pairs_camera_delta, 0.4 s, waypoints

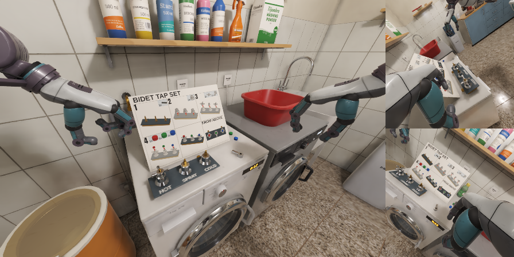R 364 7 396, -1 86 51, -61 -41 68, 47, tips 21 24 153, 30 91 155, 6 92 155. L -233 33 358, 0 85 52, -89 24 -40, 28, tips 24 -24 133, 25 -92 135, 9 -54 93. Base. Head -8 31. Camera 413, 0 -85 -52

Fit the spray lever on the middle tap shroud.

R: position x=+0 y=+0 z=+0 grip=+16 thumb thumb_x=+0 thumb_y=-22 thumb_z=+2 index index_x=-5 index_y=+25 index_z=+2 middle middle_x=+1 middle_y=-27 middle_z=-25 | L: position x=+0 y=+0 z=+0 rotation rx=+0.0 ry=+0.1 rz=+0.2 grip=+1 thumb thumb_x=+0 thumb_y=+0 thumb_z=+0 index index_x=+0 index_y=+0 index_z=+1 middle middle_x=+0 middle_y=+0 middle_z=+0 | base forward=+0 left=+0 turn_left=+0.0 | head pan=-0.1 tilt=-0.1
